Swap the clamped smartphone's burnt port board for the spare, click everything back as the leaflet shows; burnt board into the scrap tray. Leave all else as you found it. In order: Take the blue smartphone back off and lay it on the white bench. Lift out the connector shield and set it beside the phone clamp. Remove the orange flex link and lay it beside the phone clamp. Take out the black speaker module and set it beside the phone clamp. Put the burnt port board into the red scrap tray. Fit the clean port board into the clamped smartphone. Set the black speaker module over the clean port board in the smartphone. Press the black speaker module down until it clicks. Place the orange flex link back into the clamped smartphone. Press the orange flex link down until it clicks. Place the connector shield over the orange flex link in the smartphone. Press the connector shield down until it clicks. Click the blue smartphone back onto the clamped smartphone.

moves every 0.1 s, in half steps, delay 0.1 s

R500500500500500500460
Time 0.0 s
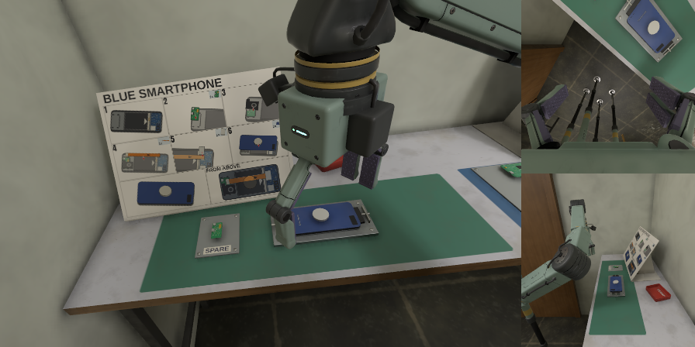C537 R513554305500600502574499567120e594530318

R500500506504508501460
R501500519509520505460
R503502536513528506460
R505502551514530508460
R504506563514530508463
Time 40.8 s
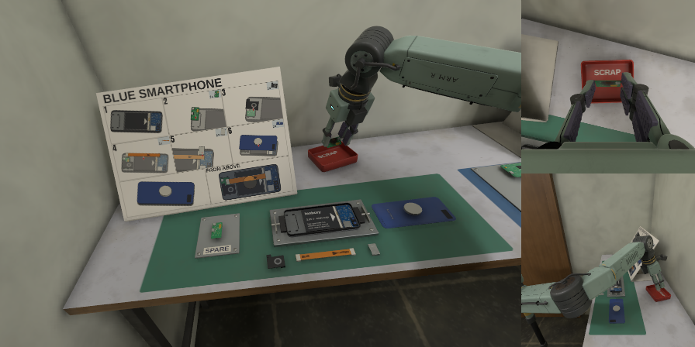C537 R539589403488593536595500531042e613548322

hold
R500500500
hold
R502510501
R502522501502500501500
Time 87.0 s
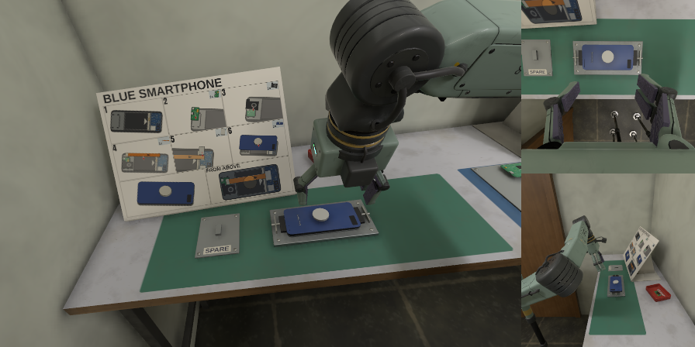C537 R521570329498594534600500506090e611532316

hold
hold
hold
hold
hold
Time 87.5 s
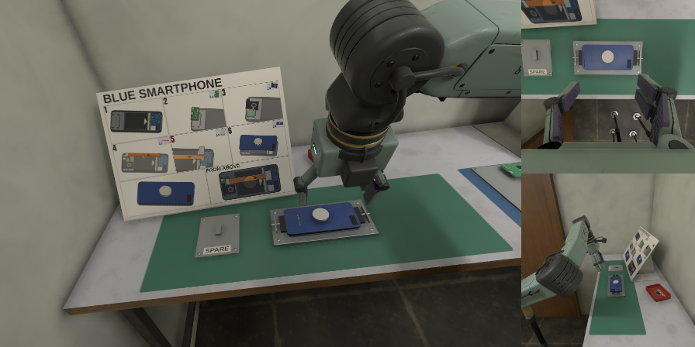C537 R521570329498594534600500506090e611532316

done
